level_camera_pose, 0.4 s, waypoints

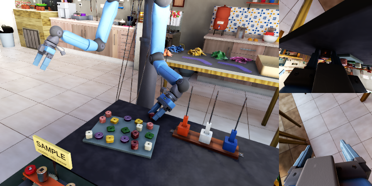R -571 348 1021, -38 82 -43, -75 0 67, 94. L 106 516 811, -66 71 -27, 38 0 -92, 41. Base. Camera 536, 3 43 90, 100 -6 0
R357587505462582457425500567094 L527629453434571473538500408041 B500500500

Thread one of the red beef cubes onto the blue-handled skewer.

L527629453434571473538500408026
